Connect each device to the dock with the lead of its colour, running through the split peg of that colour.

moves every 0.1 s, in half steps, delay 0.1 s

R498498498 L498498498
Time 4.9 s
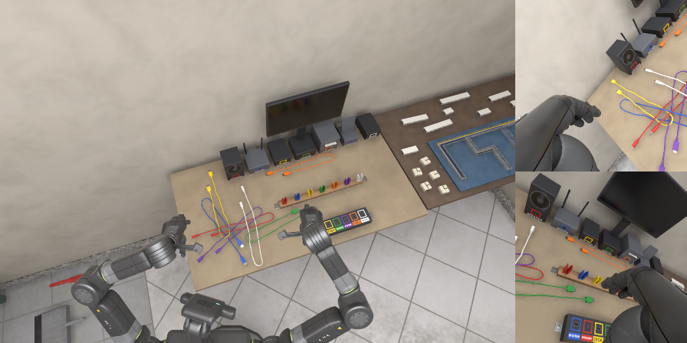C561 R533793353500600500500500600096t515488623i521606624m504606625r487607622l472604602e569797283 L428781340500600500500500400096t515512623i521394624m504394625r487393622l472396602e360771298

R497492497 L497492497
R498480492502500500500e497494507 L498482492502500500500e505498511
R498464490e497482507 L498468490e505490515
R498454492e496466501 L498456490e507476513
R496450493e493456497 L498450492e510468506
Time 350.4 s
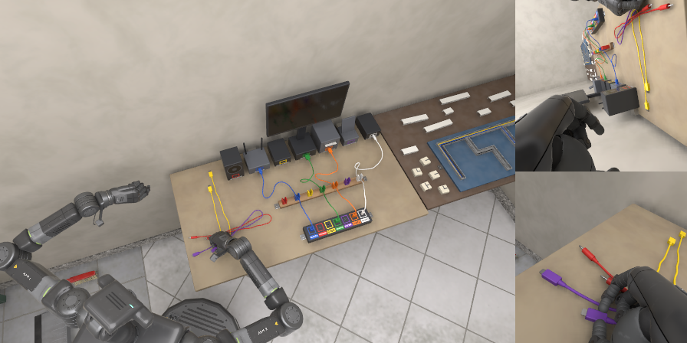C561 R442863353471594482447500585002t518535606i520558608m506545563r490543556l478542551e515825278 L370805403520553582403500523029t515484624i515423626m506456574r490460566l478461560e276784325

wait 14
R500496498
R500486498
R500464498
R502440500500498502500
R509412504504502507500
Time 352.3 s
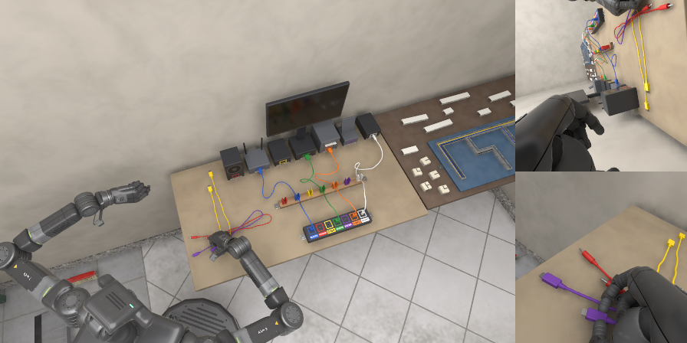C561 R442860353471594482447500585002t518535606i520558608m506545563r490543556l478542551e515824279 L370805403520553582403500523029t515484624i515423626m506456574r490460566l478461560e276784325

R516394509505510513500
R528392514507524521500
R535400519508536527500 L503498497
R538412522509542531500
R538416524511544532500 L503498495
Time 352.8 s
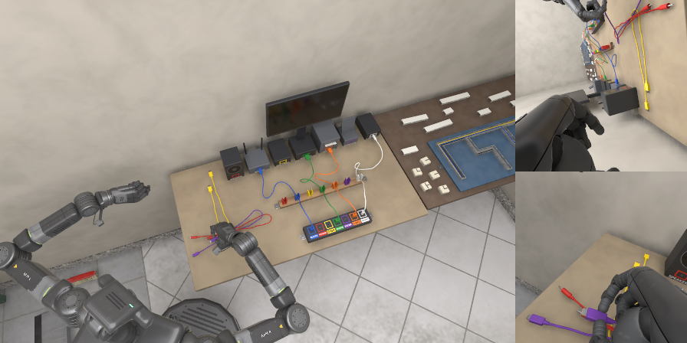C561 R446835357456589493462489592002t517535606i520559608m506545563r490543556l478542551e520818277 L370805403520553582403500523029t515484624i515423626m506456574r490460566l478461560e276784325

R538416524511544532500
R536416523511544530500
R534418523511544530500 L502498498
R534418523511544530500
R534416523511544532500 L503498497
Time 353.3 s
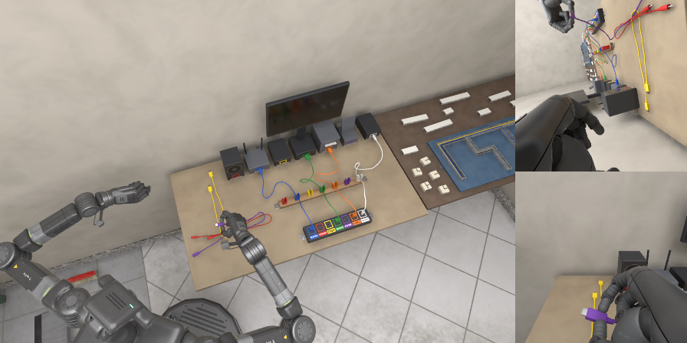C561 R455812365436573524506474596002t517535606i520559608m506545563r490543556l478542551e524816269 L371805403520553582403500523029t515484624i515423626m506456574r490460566l478461560e276784325

R534414523511544532500 L505498497
R532410524511544532500 L511498494
R532404524511544532500e480508541 L515498493500498500500
R532398524511544532500 L521498491
R530394524511544530500 L526496488500498500500
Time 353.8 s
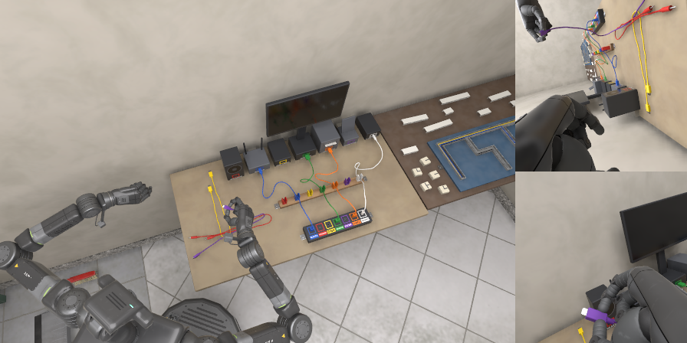C561 R464788372434549557551473582002t517535606i520559608m506545563r490543556l478542551e521819274 L373805402519553583403500523029t515484624i515423626m506456574r490460566l478461560e277784326

R528392525510542528500 L532496487500496500500
R528386525510542528500 L538496486
R526386523508540529500e464446590 L543498482500496500500
R523388520508536527500e465432583 L547496481500494500500
R522384518509536525500e462424578 L553494478502494500500
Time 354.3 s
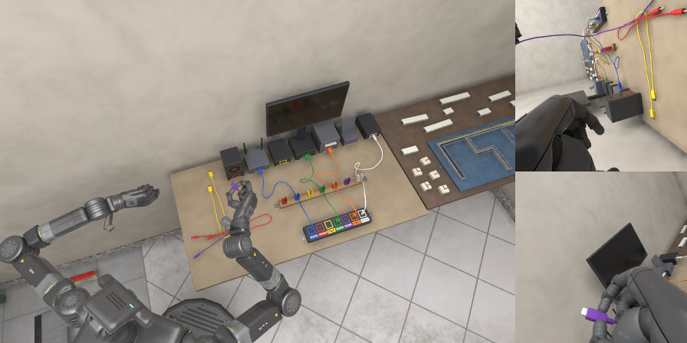C561 R472758380451527583583486554002t517535606i520559608m506545563r490543556l478542551e512812296 L381805399517553583402500520029t515484624i515423626m506456574r490460566l478461560e281786332

R520382518509534523500e459416573 L556494477502494500500
R518386517509532521500e458410562 L556496475500494500500
R518394515507530521500e458412552 L554496476500494500500
R515408511506524517500e462422539 L547494479
R512434508505518511500e474444522 L534496486500496500500
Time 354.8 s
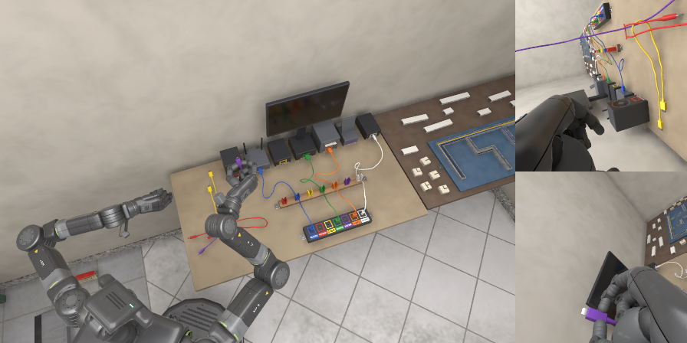C561 R479728386474512596597502526002t517535606i520559608m506545563r490543556l478542551e501789314 L396805393512553584401500514029t515484624i515423626m506456574r490460566l478461560e292791343

R507462503503510505500 L518496490500498500500
R503488497502504502500 L507498494
hold
hold
R502498498
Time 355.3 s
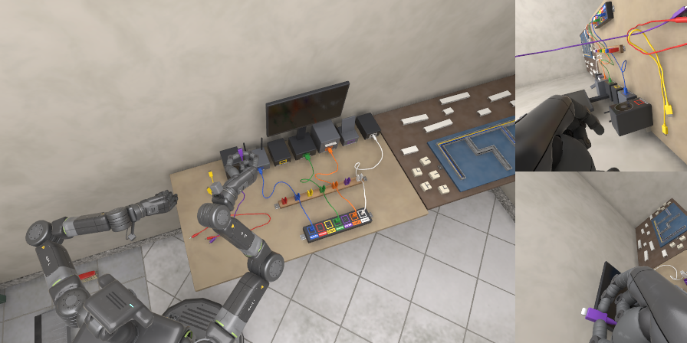C561 R480719388482509598598507517002t517535606i520559608m506545563r490543556l478542551e498782317 L400804391511553584401500512029t515484624i515423626m506456574r490460566l478461560e296792347

hold
hold
hold
hold
hold
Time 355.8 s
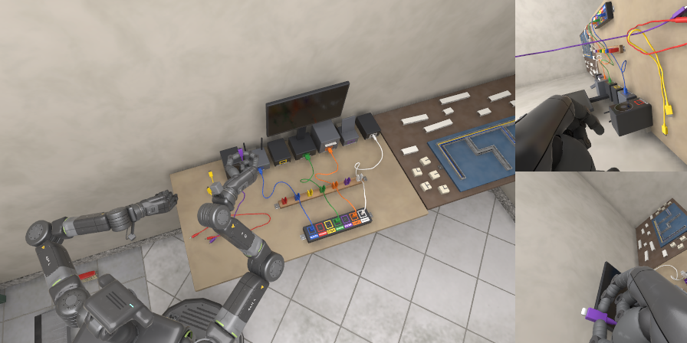C561 R480719388482509598598506517002t517535606i520559608m506545563r490543556l478542551e498782317 L400804392511553584401500513029t515484624i515423626m506456574r490460566l478461560e296792347

hold
R501492496500502502500 L526496488500498500500
R501484496499502504500 L555494478500494500500
R503476495499504504500 L579494468500492500500
R503470495499504504500 L591494466500490500500
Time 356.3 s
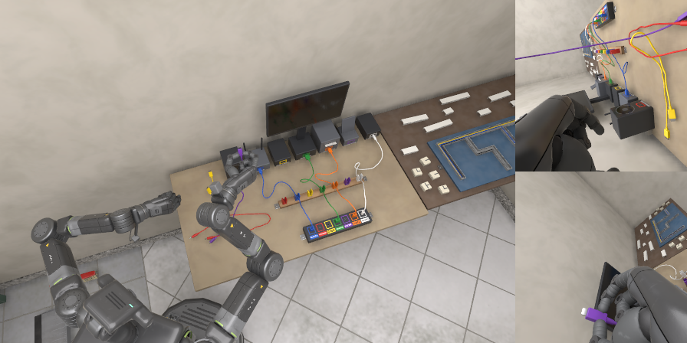C561 R480718388483509598598508517002t517535606i520559608m506545563r490543556l478542551e497780317 L405804390509553584401500511029t515484624i515423626m506456574r490460566l478461560e302793351

R503466495 L585494467502490500500
R501460494 L573494470502492500500e596500536
R499460494 L558494475500494500500
R497458497500500500500 L551496479500494500500
R500460498 L547496479
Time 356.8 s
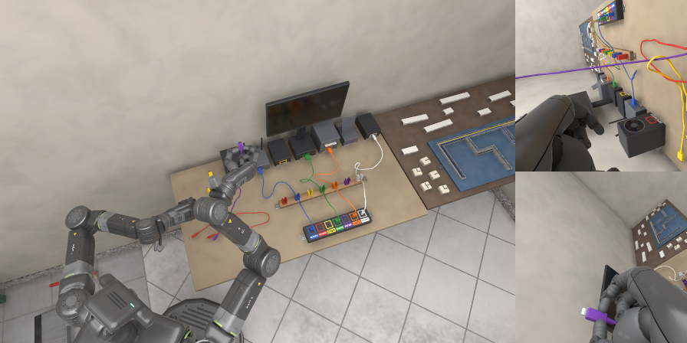C561 R481709387484509598598510515002t517535606i520559608m506545563r490543556l478542551e494772319 L425803382502553585400500503029t515484624i515423626m506456574r490460566l478461560e328795362

R499460496 L547496481500496500500
R499462496 L547496481500494500500
R499460496e495466495 L547496479
R499458496e503454487 L551496479502496500500
R499452496e502448483 L558494477502494500500
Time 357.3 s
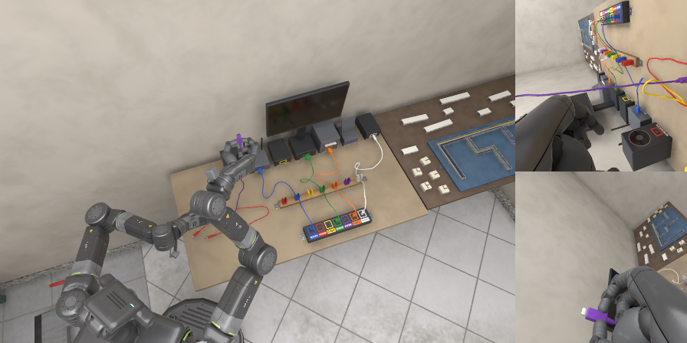C561 R481699387484509598598510515002t517535606i520559608m506545563r490543556l478542551e491763318 L438803377499553585400500498029t515484624i515423626m506456574r490460566l478461560e345795364

R499434496e490436484 L579494468500490500500
R500418498e483420477 L598496462500490500500
R499404496e473410471 L611494457500488500500
R499398494e459408470 L613490455500488500500e625450464
R497404495e446416471 L609494456500490500500e611422457
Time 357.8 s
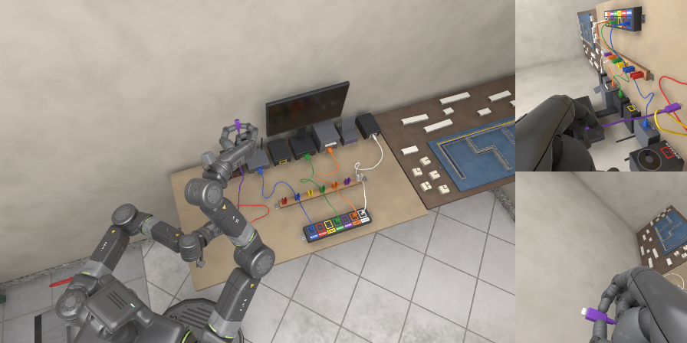C561 R481681387484509598598510515002t517535606i520559608m506545563r490543556l478542551e488744313 L460802369491553584401500489029t515484624i515423626m506456574r490460566l478461560e373793360

R493408497e439418466 L604492459502490498500e601414449
R493424497 L585494467500492498500e585428447
R493444497 L560496476500494498500e558454457
R496470499 L530496489
hold
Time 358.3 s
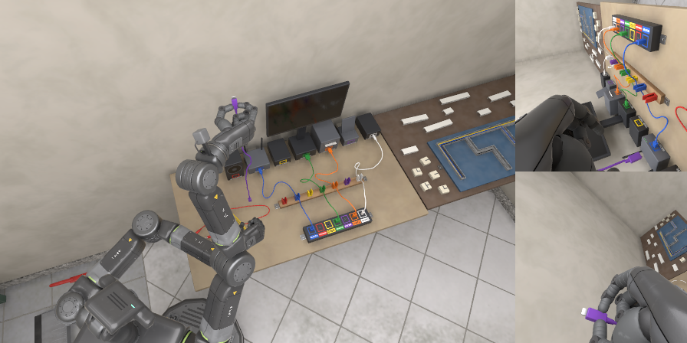C561 R481660387484509598598510515002t517535606i520559608m506545563r490543556l478542551e474725304 L485801359483553583402499480029t515484624i515423626m506456574r490460566l478461560e398775347

R496498501500502500500
L496498501500500500500
R495496497
hold
hold
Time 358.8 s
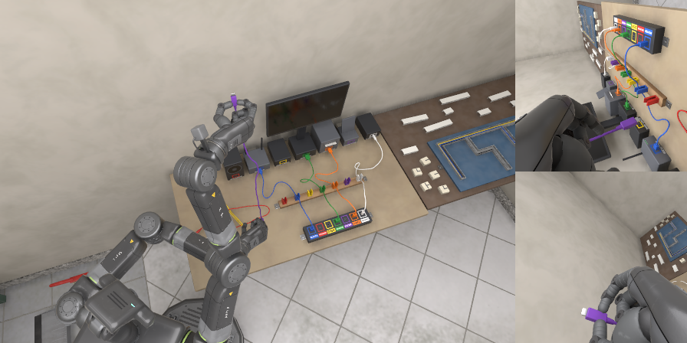C561 R481659387485509598598510514002t517535606i520559608m506545563r490543556l478542551e472723303 L486801359483553583402500480029t515484624i515423626m506456574r490460566l478461560e399774346

hold
hold
R494498499 L496498501
R491498498 L494498501
hold
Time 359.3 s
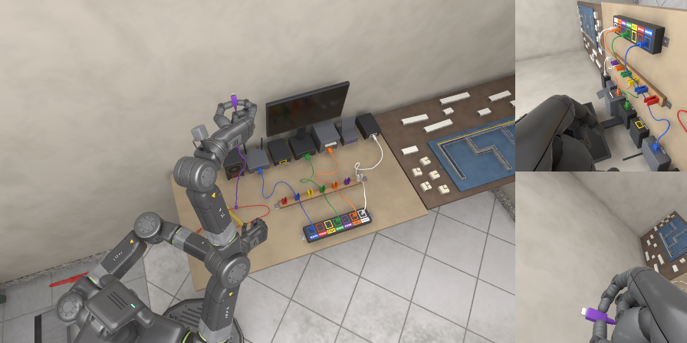C561 R481659387485509598598510514002t517535606i520559608m506545563r490543556l478542551e472723303 L486801359483553583402500480029t515484624i515423626m506456574r490460566l478461560e399774346

hold
hold
hold
hold
hold
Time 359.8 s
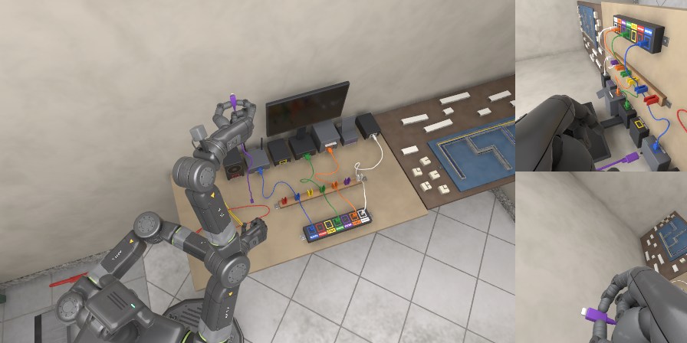C561 R481659387485509598598510514002t517535606i520559608m506545563r490543556l478542551e472723303 L486801360483553583402500480029t515484624i515423626m506456574r490460566l478461560e399774347

hold
hold
hold
hold
hold
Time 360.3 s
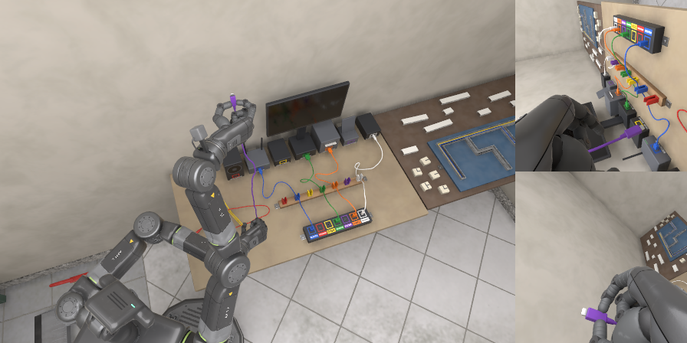C561 R481659387485509598598510514002t517535606i520559608m506545563r490543556l478542551e472723303 L486801360483553583402500480029t515484624i515423626m506456574r490460566l478461560e399774347

hold
hold
hold
hold
hold
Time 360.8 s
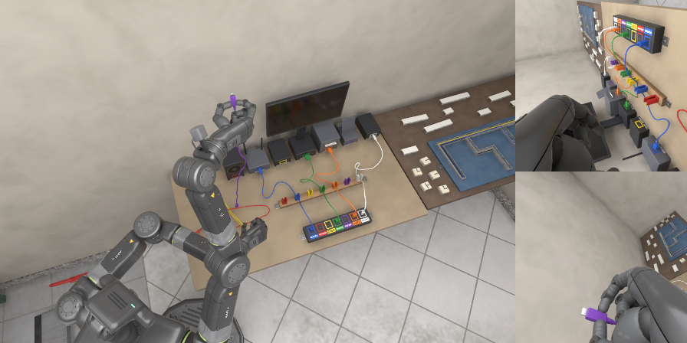C561 R481659387485509598598510514002t517535606i520559608m506545563r490543556l478542551e472723303 L486801360483553583402500480029t515484624i515423626m506456574r490460566l478461560e399774347

hold
hold
hold
hold
hold
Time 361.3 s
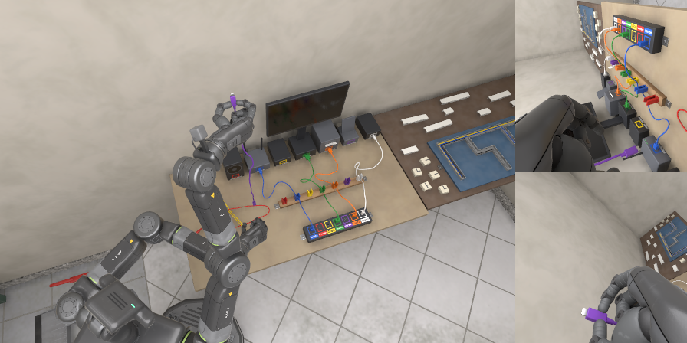C561 R481659387485509598598510514002t517535606i520559608m506545563r490543556l478542551e472723303 L486801360483553583402500480029t515484624i515423626m506456574r490460566l478461560e399774347

hold
hold
hold
hold
hold
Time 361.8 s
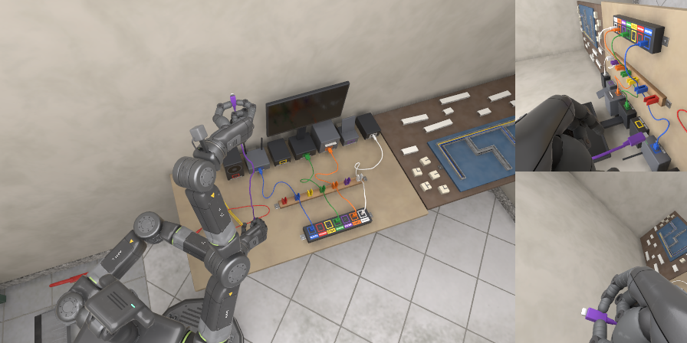C561 R481659387485509598598510514002t517535606i520559608m506545563r490543556l478542551e472723303 L486801360483553583402500480029t515484624i515423626m506456574r490460566l478461560e399774347

hold
hold
hold
hold
hold
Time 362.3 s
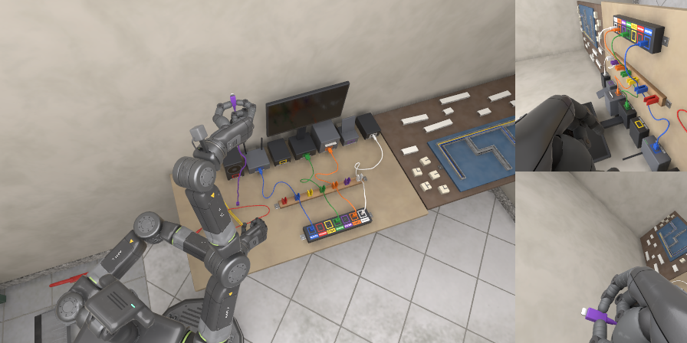C561 R481659387485509598598510514002t517535606i520559608m506545563r490543556l478542551e472723303 L486801360483553583402500480029t515484624i515423626m506456574r490460566l478461560e399774347

hold
hold
hold
hold
hold
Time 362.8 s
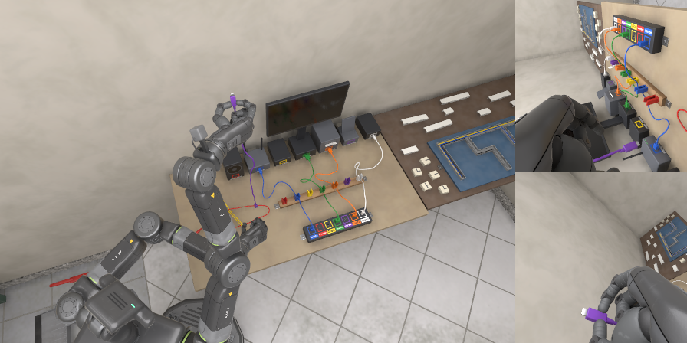C561 R481659387485509598598510514002t517535606i520559608m506545563r490543556l478542551e472723303 L486801360483553583402500480029t515484624i515423626m506456574r490460566l478461560e399774347

hold
hold
hold
hold
hold
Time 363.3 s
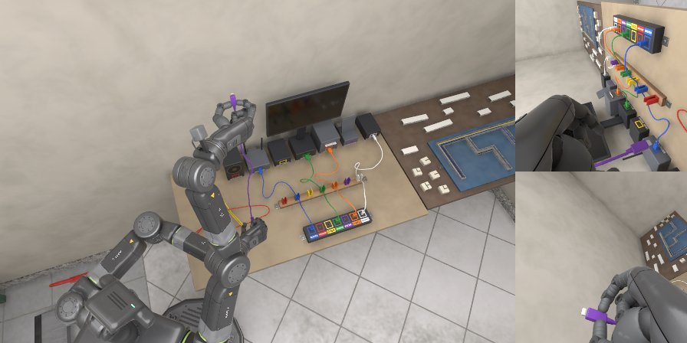C561 R481659387485509598598510514002t517535606i520559608m506545563r490543556l478542551e472723303 L486801360483553583402500480029t515484624i515423626m506456574r490460566l478461560e399774347

hold
hold
hold
hold
hold
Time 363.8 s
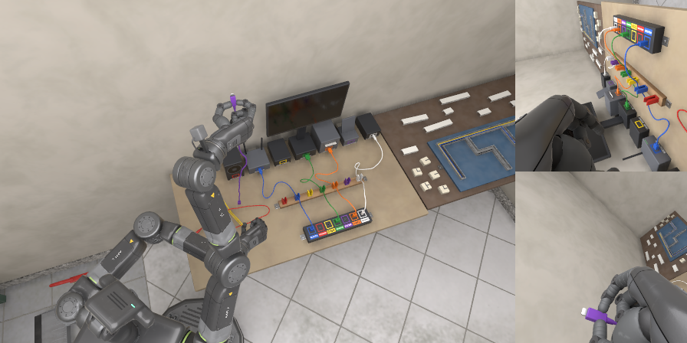C561 R481659387485509598598510514002t517535606i520559608m506545563r490543556l478542551e472723303 L486801360483553583402500480029t515484624i515423626m506456574r490460566l478461560e399774347

hold
hold
hold
hold
hold
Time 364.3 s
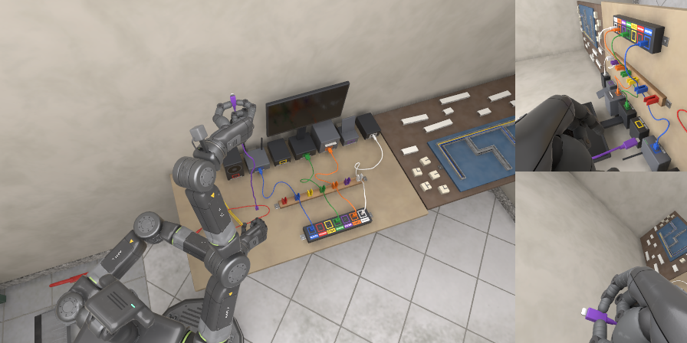C561 R481659387485509598598510514002t517535606i520559608m506545563r490543556l478542551e472723303 L486801360483553583402500480029t515484624i515423626m506456574r490460566l478461560e399774347

hold
hold
hold
hold
hold
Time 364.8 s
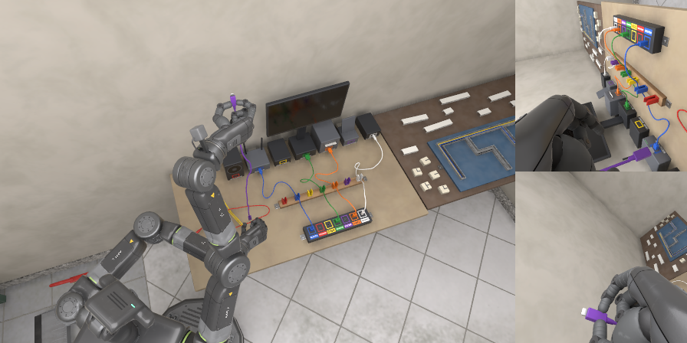C561 R481659387485509598598510514002t517535606i520559608m506545563r490543556l478542551e472723303 L486801360483553583402500480029t515484624i515423626m506456574r490460566l478461560e399774347

Rt503515491i502484490
hold
hold
hold
hold
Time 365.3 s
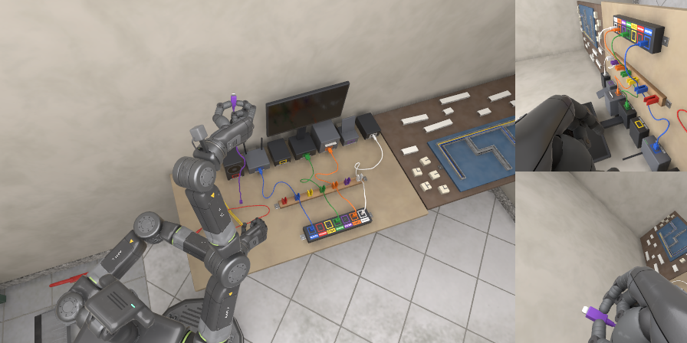C561 R481659387485509598598510514002t519535606i518558608m506545563r490543556l478542551e472723303 L486801360483553583402500480029t515484624i515423626m506456574r490460566l478461560e399774347

R496500499
R496524499
R496554499
R498588500
R500610500
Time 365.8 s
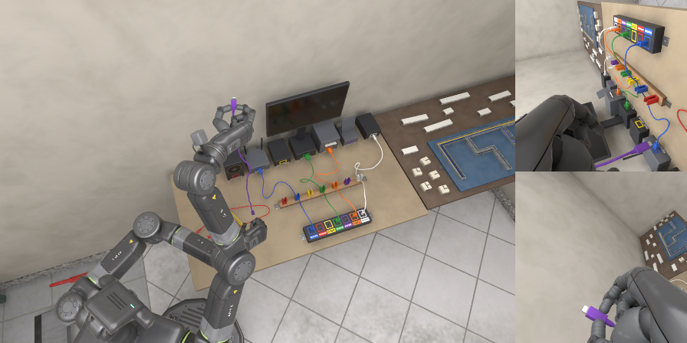C561 R480664387485509598598510514002t519535606i518558608m506545563r490543556l478542551e477729307 L486801359483553583402500480029t515484624i515423626m506456574r490460566l478461560e399774347

R498620500e568606532
R494620499e560606522
R493614497e550598514
R495606497e541592507
R496582499t499515491e529568502
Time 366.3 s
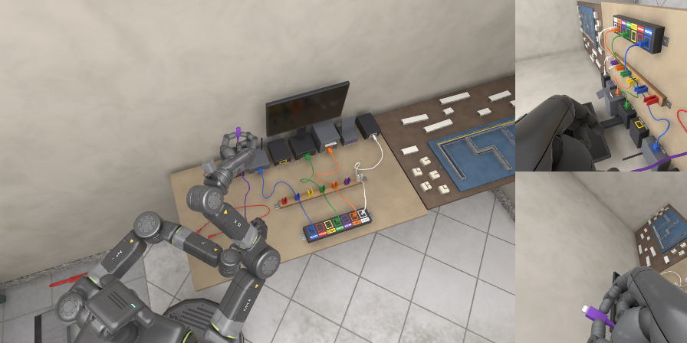C561 R481695387485509599598510514002t519535606i518558608m506545563r490543556l478542551e494756315 L486801359483553583402500480029t515484624i515423626m506456574r490460566l478461560e399774347

R496552499
R495528497
R496512499
R496484499
R496460499
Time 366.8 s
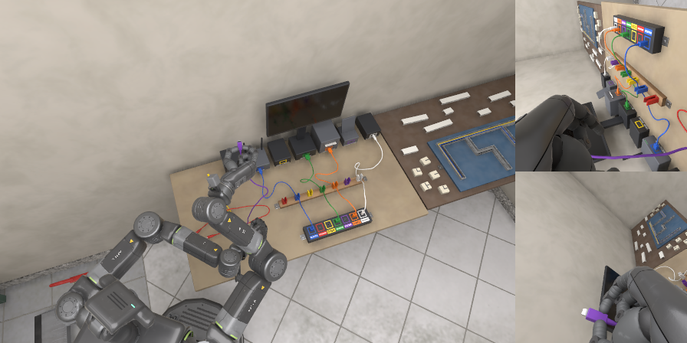C561 R480709387485509598598510514002t517535606i518559609m506545563r490543556l478542551e499768315 L486801359483553583402500480029t515484624i515423626m506456574r490460566l478461560e399774347

R496448499
R497444497
R497438497
R497424497e479440490
R496402499e468422485
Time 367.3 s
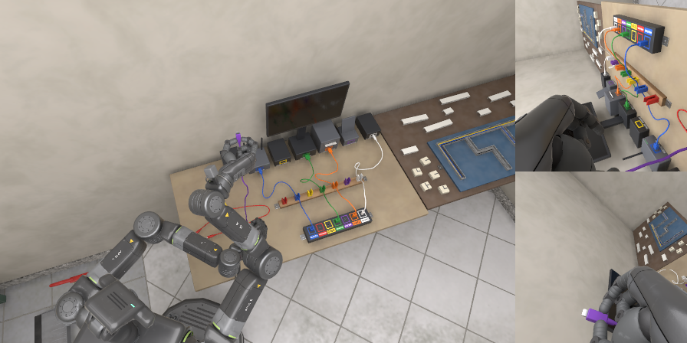C561 R481697387485510598598510514002t517535606i518559609m506545563r490543556l478542551e494758315 L486801360483553583402500480029t515484624i515423626m506456574r490460566l478461560e399774347

R495384497e451406480
R495378495e439400473
R495382497e432398462
R497404497e436414459
R497428497
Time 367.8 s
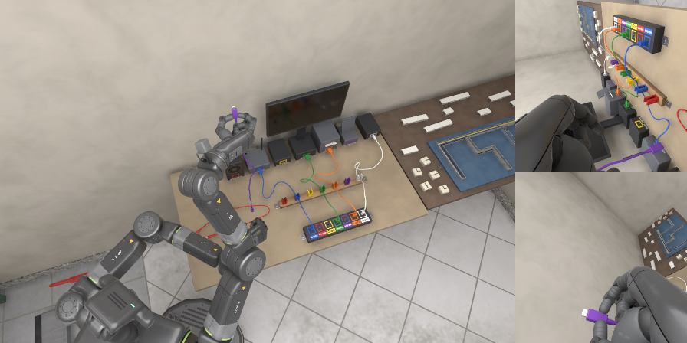C561 R480668387484510598598511514002t516535606i518559609m506545563r490543556l478542551e480733309 L486801359483553583402500480029t515484624i515423626m506456574r490460566l478461560e399774347

R498460498
hold
hold
hold
hold
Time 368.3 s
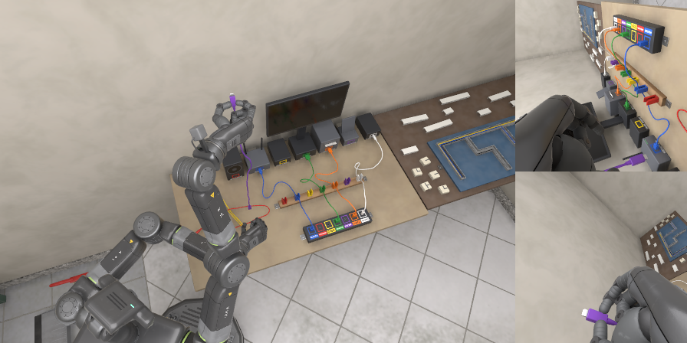C561 R481659387485509598598510514002t516535606i518559609m506545563r490543556l478542551e472723303 L486801360483553583402500480029t515484624i515423626m506456574r490460566l478461560e399774347

hold
R495496495
hold
hold
hold
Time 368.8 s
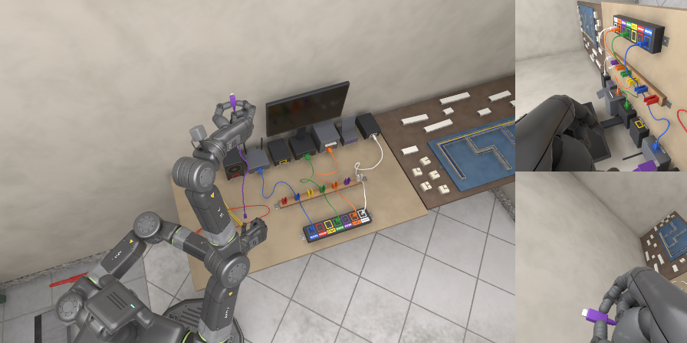C561 R481659387485509598598510514002t516535606i518559609m506545563r490543556l478542551e472723303 L486801359483553583402500480029t515484624i515423626m506456574r490460566l478461560e399774347

hold
hold
hold
hold
hold
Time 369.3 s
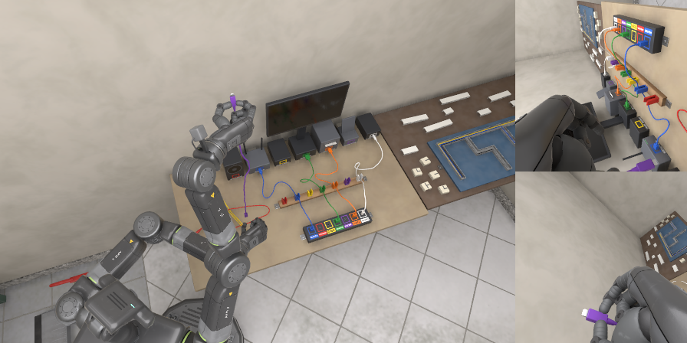C561 R481659387485509598598510514002t516535606i518559609m506545563r490543556l478542551e472723303 L486801360483553583402500480029t515484624i515423626m506456574r490460566l478461560e399774347

hold
hold
hold
hold
hold
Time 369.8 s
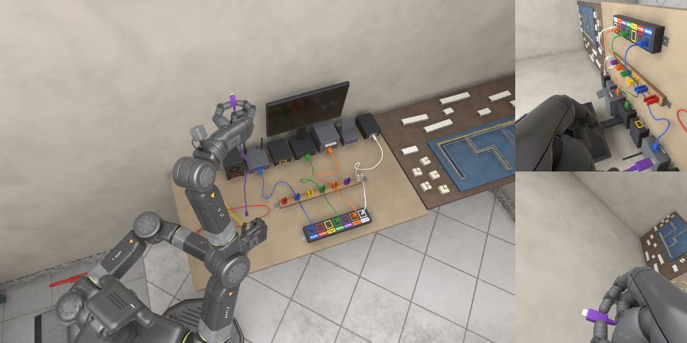C561 R481659387485509598598510514002t516535606i518559609m506545563r490543556l478542551e472723303 L486801360483553583402500480029t515484624i515423626m506456574r490460566l478461560e399774347

hold
hold
hold
hold
hold
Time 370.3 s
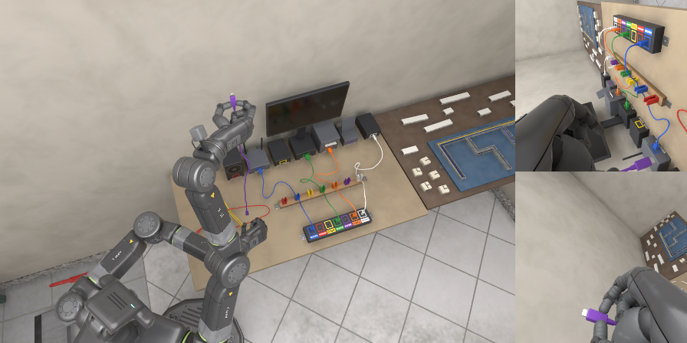C561 R481659387485509598598510514002t516535606i518559609m506545563r490543556l478542551e472723303 L486801360483553583402500480029t515484624i515423626m506456574r490460566l478461560e399774347

hold
hold
hold
hold
hold
Rt501514492i504483488
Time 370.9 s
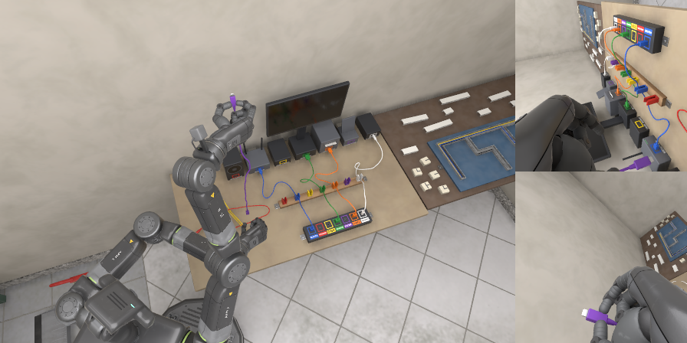C561 R481659387485509598598510514002t516535606i518559609m506545563r490543556l478542551e472723303 L486801360483553583402500480029t515484624i515423626m506456574r490460566l478461560e399774347

hold
hold
hold
hold
hold
